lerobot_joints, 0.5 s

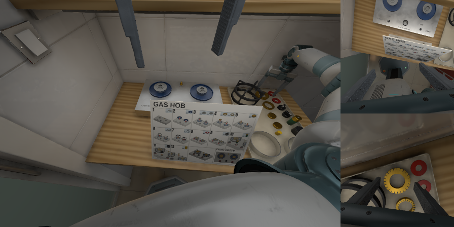R joints 80 72 -90 46 -86 81 -161, 517 -820 45, 0 -1 -100, -71 -71 0, 98. L joints 130 2 -69 99 -46 101 -71, 310 -95 495, -1 -1 -100, 0 -100 1, 128. Torso joints 668. Base. Camera 126 -24 585, 58 -16 -80, -27 -96 0
{"right_j1.pos": 80.1, "right_j2.pos": 72.3, "right_j3.pos": -89.6, "right_j4.pos": 46.2, "right_j5.pos": -86.1, "right_j6.pos": 80.9, "right_j7.pos": -161.5, "right_grip.pos": 77, "left_j1.pos": 129.8, "left_j2.pos": 2.3, "left_j3.pos": -68.7, "left_j4.pos": 99.3, "left_j5.pos": -46.1, "left_j6.pos": 100.7, "left_j7.pos": -70.6, "left_grip.pos": 100, "t1.pos": 668.1, "forward.pos": 0.0, "left.pos": 0.0, "turn_left.pos": 0.0}

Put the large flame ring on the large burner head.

{"right_j1.pos": 76.7, "right_j2.pos": 71.3, "right_j3.pos": -89.5, "right_j4.pos": 44.6, "right_j5.pos": -84.5, "right_j6.pos": 77.9, "right_j7.pos": -162.3, "right_grip.pos": 77, "left_j1.pos": 129.8, "left_j2.pos": 2.3, "left_j3.pos": -68.7, "left_j4.pos": 99.4, "left_j5.pos": -46.1, "left_j6.pos": 100.7, "left_j7.pos": -70.6, "left_grip.pos": 100, "t1.pos": 668.2, "forward.pos": -0.1, "left.pos": -0.1, "turn_left.pos": 0.0}
